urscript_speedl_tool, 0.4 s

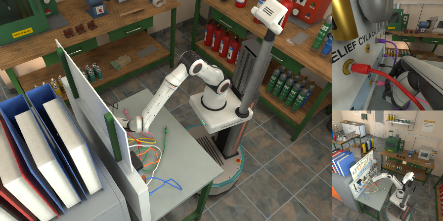R -313 1347 904, -47 85 -24, -46 -1 89, 0, tips 23 56 156, 26 74 158, 9 64 89, -14 61 79, -31 59 72. Base. Camera 1409, 1 77 64, 100 -1 0

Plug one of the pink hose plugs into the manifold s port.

speedl(in_tool([0.003, -0.004, -0.005, 0.00, 0.00, 0.00]), a=5)
rq_move(255)
set_thumb([-0.004, -0.019, 0.011])
set_index([-0.004, 0.018, 0.013])
set_middle([0.000, 0.000, 0.000])
set_ring([0.000, 0.000, 0.000])
set_little([0.000, 0.000, 0.000])
set_base([0.000, 0.000, 0.000])
